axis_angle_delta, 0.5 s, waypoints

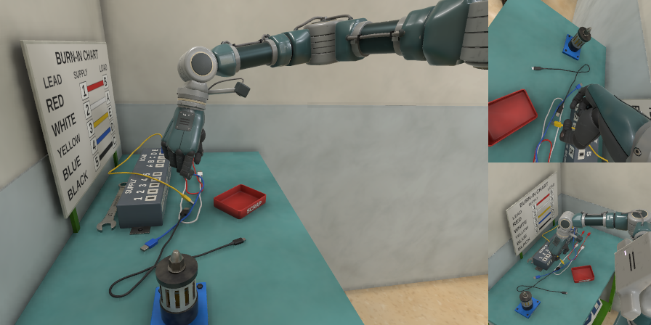R 520 -375 933, -5 -33 -94, 36 88 -33, 13, tips 17 27 107, 17 67 108, 7 44 74, -10 40 66, -21 39 60. Base. Camera 516 203 1194, -18 -91 -39, -98 17 4

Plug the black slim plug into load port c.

position: -4.7 10.5 -1.6; rotation: 0.39 0.55 0.74 33.8; gripper: 1.3; thumb: 0.0 0.0 0.0; index: 0.0 0.0 0.0; middle: 0.0 0.0 -0.1; little: 0.0 0.0 0.0
base: 0.0 0.0 0.0
